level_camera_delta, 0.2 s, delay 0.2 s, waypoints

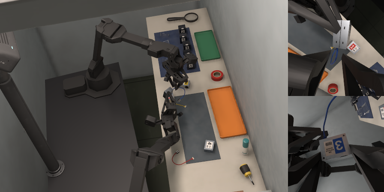R -80 1308 1201, -6 -25 97, -23 95 23, 49. L -38 1283 1236, -4 100 0, -51 -2 86, 22. Camera 1449, -10 73 68, 99 14 0

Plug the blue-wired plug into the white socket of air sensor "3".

R501500499500500501490 L501492500501501499500
